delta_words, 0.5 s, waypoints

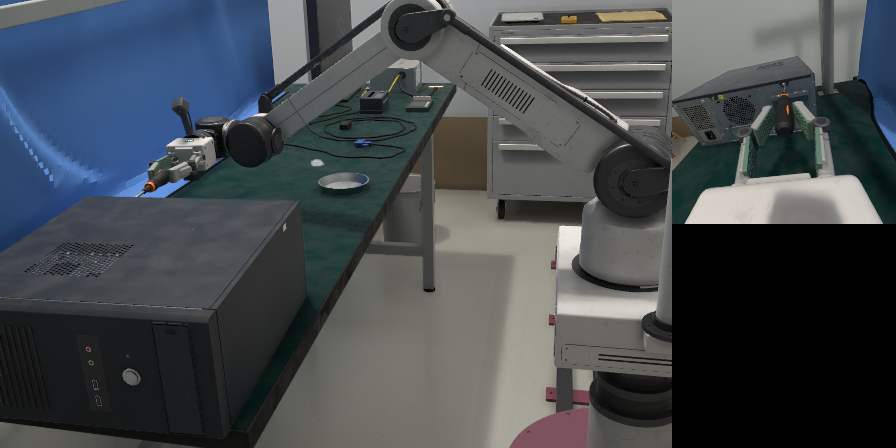R -331 412 1336, -22 0 -97, -97 3 22, 27. Camera 563, -2 37 93, 100 6 0

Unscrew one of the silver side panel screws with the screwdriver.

R right 1 down 1 tipaway 15 tipleft 67 close 27
